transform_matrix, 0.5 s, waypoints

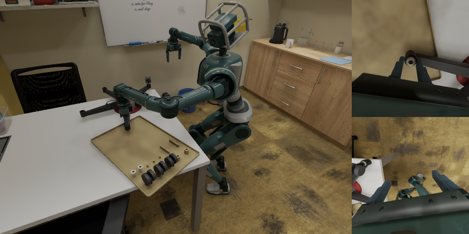R 368 -401 232, 1 0 -100, -70 -72 -1, 110. L 563 299 74, 0 0 -100, 32 -95 0, 33. Base. Camera 168 1187 733, 10 -82 -56, -99 -11 -1
right matrix: 0.717 -0.697 0.009 0.368 -0.697 -0.717 -0.002 -0.401 0.008 -0.005 -1.000 0.232; gripper: 0.110
left matrix: 0.947 0.322 0.000 0.563 0.322 -0.947 -0.003 0.299 -0.001 0.003 -1.000 0.074; gripper: 0.033
base: 0.000 0.000 0.000

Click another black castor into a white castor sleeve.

left matrix: 0.792 0.611 0.002 0.518 0.611 -0.792 -0.003 0.337 0.000 0.003 -1.000 0.115; gripper: 0.034
